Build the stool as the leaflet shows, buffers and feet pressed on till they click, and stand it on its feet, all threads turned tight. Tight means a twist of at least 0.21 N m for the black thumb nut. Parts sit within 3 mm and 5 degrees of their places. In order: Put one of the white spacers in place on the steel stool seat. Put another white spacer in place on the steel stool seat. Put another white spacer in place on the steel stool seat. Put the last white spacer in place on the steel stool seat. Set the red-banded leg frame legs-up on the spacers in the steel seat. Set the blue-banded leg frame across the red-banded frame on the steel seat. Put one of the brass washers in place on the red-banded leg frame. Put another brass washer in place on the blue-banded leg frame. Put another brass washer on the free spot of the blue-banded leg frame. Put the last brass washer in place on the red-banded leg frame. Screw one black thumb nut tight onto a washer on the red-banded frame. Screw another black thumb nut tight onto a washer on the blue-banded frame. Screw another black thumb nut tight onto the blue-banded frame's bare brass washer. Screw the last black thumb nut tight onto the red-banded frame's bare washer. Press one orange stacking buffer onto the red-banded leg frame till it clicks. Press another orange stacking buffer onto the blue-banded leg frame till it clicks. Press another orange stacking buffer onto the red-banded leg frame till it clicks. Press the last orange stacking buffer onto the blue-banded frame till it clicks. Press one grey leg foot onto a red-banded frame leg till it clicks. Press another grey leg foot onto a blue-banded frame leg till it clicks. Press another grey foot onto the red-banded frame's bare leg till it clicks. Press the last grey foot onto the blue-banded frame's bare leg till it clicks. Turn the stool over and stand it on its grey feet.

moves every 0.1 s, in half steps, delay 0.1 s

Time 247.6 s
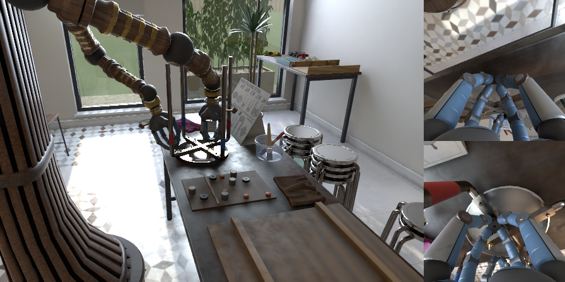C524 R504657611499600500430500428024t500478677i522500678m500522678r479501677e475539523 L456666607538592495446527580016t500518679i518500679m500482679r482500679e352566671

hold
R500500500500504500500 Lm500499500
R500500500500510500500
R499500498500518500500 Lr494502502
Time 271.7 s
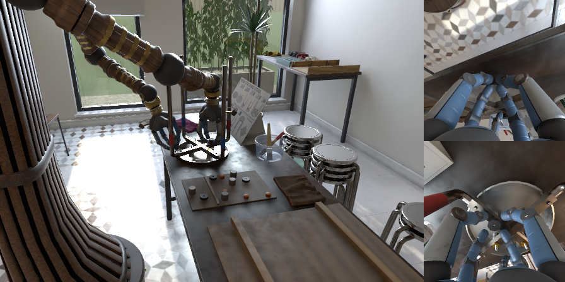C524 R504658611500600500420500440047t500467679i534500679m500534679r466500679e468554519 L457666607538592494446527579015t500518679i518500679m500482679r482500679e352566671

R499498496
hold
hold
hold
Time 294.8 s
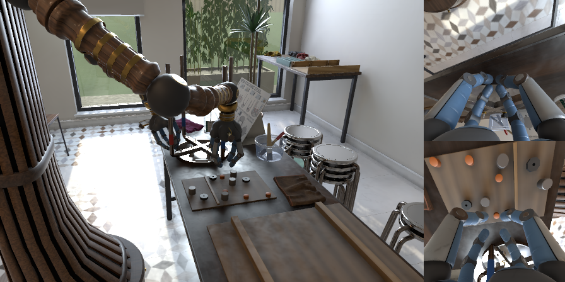C524 R521651537499600500418499558044t500468678i532500679m500532679r469500679e477557445 L456666608538592495446527580015t500518679i518500679m500483679r483500679e352566671

R589518480502452499500
R567524484502464499500e519480533
R542528490500478497500 Lr498501502
R517520493500488497500 Lm500497502
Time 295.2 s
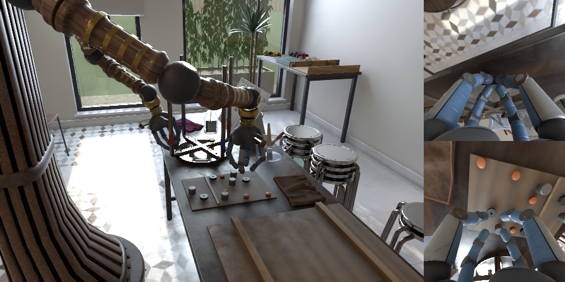C524 R540656533499600500404499528044t500468678i532500679m500532679r469500679e483550454 L457666608538592495446527580015t500518679i518500679m500482678r483500679e351566671

R504506495 Lr497501502
R499500498
R497500500
Lm500498501
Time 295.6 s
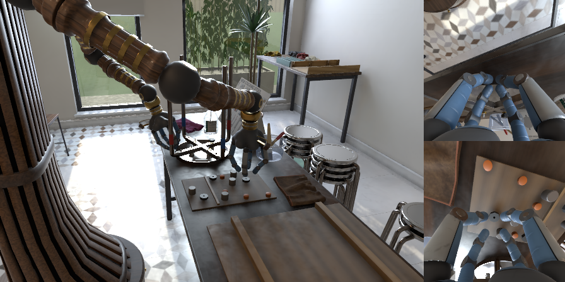C524 R540657533499600500403499526044t500468678i532500679m500532679r469500679e483551454 L456666608538592495446527580016t500518679i518500679m500482679r483500679e351566671

hold
Re505494506
Re515478507 Lr497500501
Re523462508
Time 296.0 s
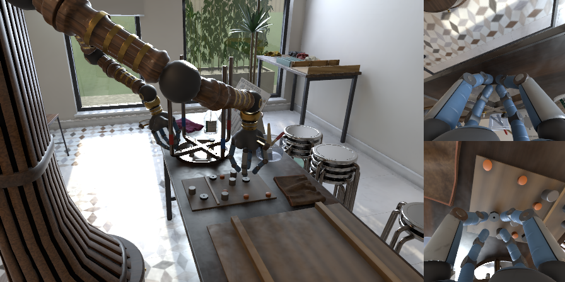C524 R540658533500600500404500526044t500468678i532500679m500532679r469500679e484549454 L456666608538592495446527580016t500518679i518500679m500482679r483500679e351566671

Re525458511 Lr496500501
Re522458514
Re522458516
Re520462518
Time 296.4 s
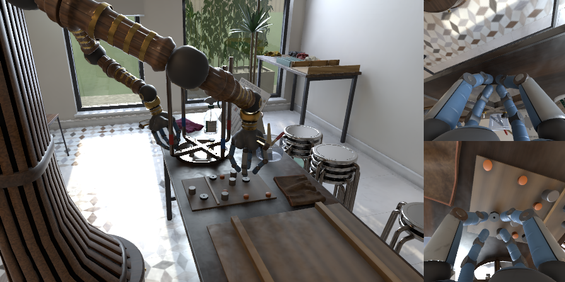C524 R540657533500600500404500526044t500468678i532500679m500532679r469500679e489539456 L456666607538592494446527580015t500518679i518500679m499482679r482500679e351566671

hold
Lr498500502
hold
hold
R499516498
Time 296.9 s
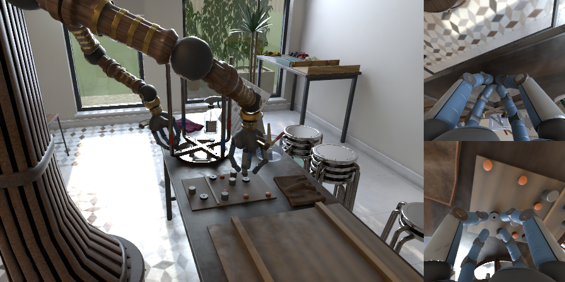C524 R540657533500600500403500526044t500468678i532500679m500532679r469500679e491536456 L456666607538592494446527580015t500518679i518500679m500482679r482500679e351566671

R499534498 Lm501498501
R500540500e491524526
R498534501e493518525
R499524498e496514518
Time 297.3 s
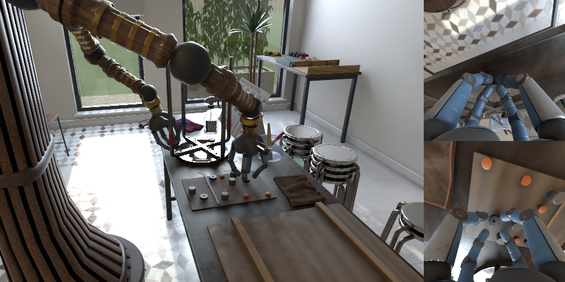C524 R540664533499600500403499526044t500468678i532500679m500532679r469500679e489540459 L456666608538592495446527580015t500518679i518500679m500482679r482500679e351566671

R498516497
R497508500
R499502498
hold
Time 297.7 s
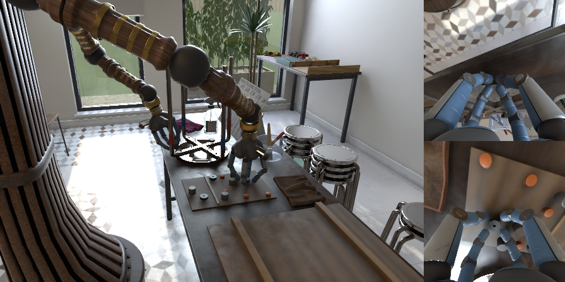C524 R540668533499600500404500526044t500468678i532500679m500532679r469500679e489542461 L456666608538592494446527580015t500518679i518500679m500482679r483500679e351566671

hold
Rt500502500i497500500m500497500r502500500
R499496498t500508500i491500500m500491500r508500500
R499498498t500511500i489500499m500489499r511500500 Lr496500501
Rt500507500i494500499m500494499r505500500 Lr496500502
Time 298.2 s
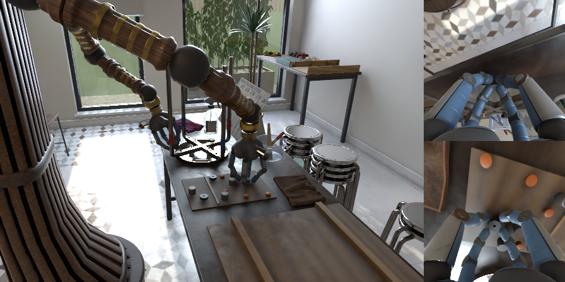C524 R541668533500600500403500526034t500473679i527500679m500527679r473500679e489542461 L456666608538592494446527580015t500518679i518500679m500482679r483500679e351566671

Rt500502500r502500500
Rt500505497i491500496m500491496r508500496
Rt500510494i483500491m500483491r517500491
Rt500514492i477500487m500477487r523500487
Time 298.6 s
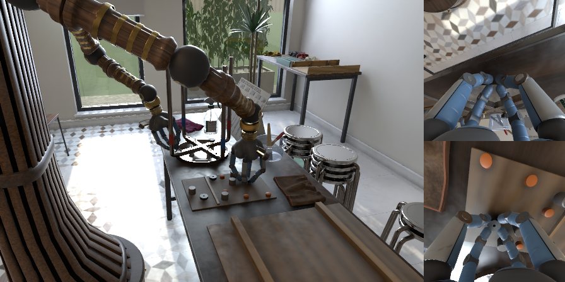C524 R540668533500600500404500526026t500477678i523501679m500523679r476500679e488542461 L456666608538592494446527580015t500518679i518500679m500482679r482500679e351566671

Ri479499488
R499488498
R499474498m502480489
R499458498i481498489 Lm502498502
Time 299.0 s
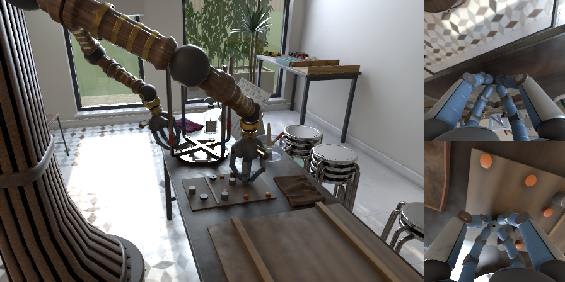C524 R541666533500600500403500526025t500477678i521501678m499522678r477499678e489541461 L456666608538592494446527580015t500518679i518500679m500482679r482500679e351566671

R490448500
R462448505500504500500e510468473
R426454514500506500500e508470470
R406466516500508500500r522503488e503484473 Lm502497501
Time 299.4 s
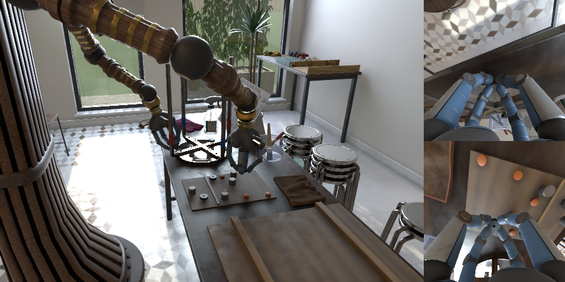C524 R535656534500600500404500528025t500477678i521501678m499522678r477499678e491535455 L456666607538592494446527579015t500518679i518500679m500483679r482500679e351566671

R396478520500508503500e498496480
R392488521500508503500e496504488
R391492524501508502500e496508495
R394492527501508502500e496512505
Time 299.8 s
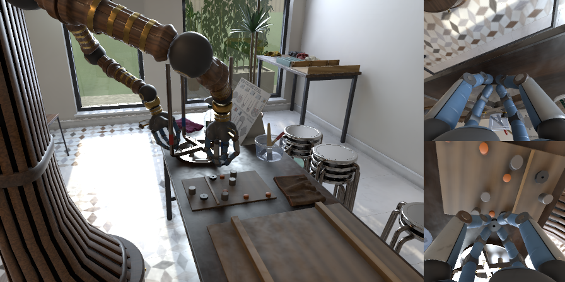C524 R509651540501600500406500535025t500477678i521501678m499522678r477500678e490533448 L456666608538592494446527580015t500518679i518500679m500482679r482500679e351566671

R397494535498508501500i481497490m503480489
R408494554498508501500
R425494571500506503500
R457496588500504503500e502518582
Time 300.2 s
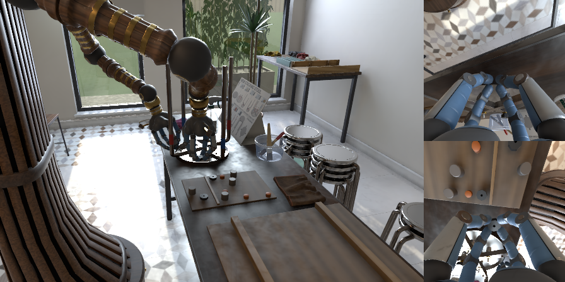C524 R490650549500600500408501540025t500477678i522500678m500522678r477500678e490536452 L456666608538592495446527580015t500518679i518500679m500482679r482500679e351566671

R488498600e502512599
R505498607501504502500e498510603
R514498608503506500500e492510602
R517498606502510499500e486508604
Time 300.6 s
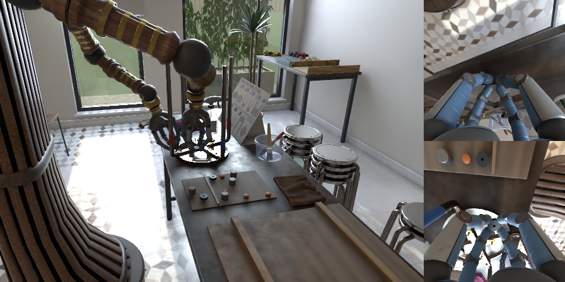C524 R488650572499600499410499543025t500477678i522500678m501522678r477500678e490539473 L456666608538592494446527580015t500518679i518500679m501482679r482500679e352566671

R521496598502514499500e482506599 Lm500498501
R540488570502518499500e489498570
R558482537503518498500
R553498506503514498500 Lm500498501
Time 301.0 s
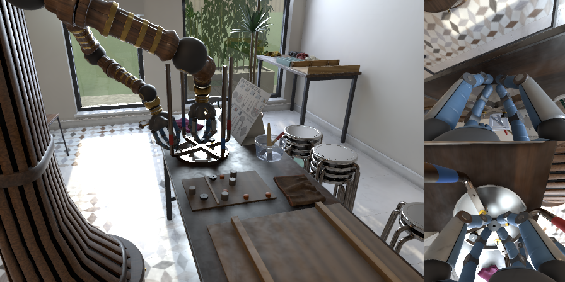C524 R495648591499600499415500553025t500477678i522500678m501522678r477500678e487540494 L456666608538592494446527580016t500518679i518500679m500482679r482500679e352566671

R535516487502508499500
R515516487
R504504495
hold
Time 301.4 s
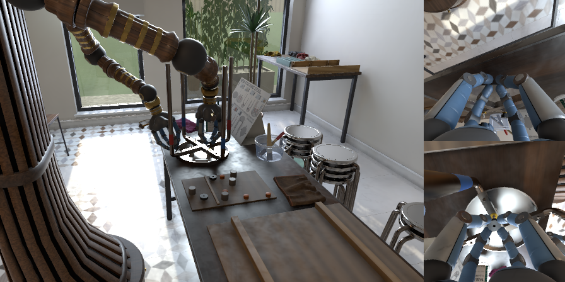C524 R501650590499600500418499557025t500477678i522500678m501522678r477500678e486541495 L456666608538592495446527580016t500518679i518500679m500482679r482500679e351566671

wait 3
R500498497 Lm499498501
R500498497
hold
Lm499499501r497501501
